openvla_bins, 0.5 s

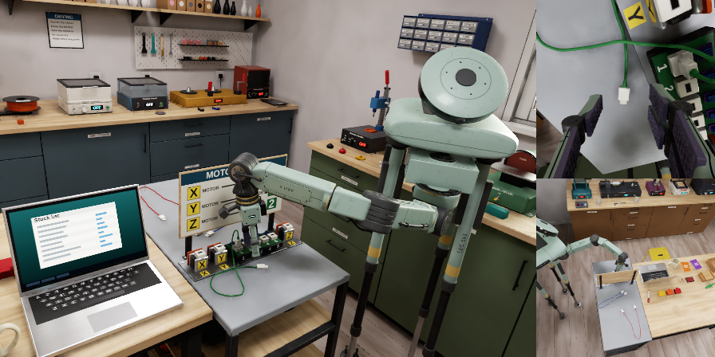R -43 195 1157, 9 91 41, -23 -39 89, 52. Base. Camera 704, 9 -92 -38

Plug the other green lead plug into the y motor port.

131 157 141 126 140 135 50 128 128 128
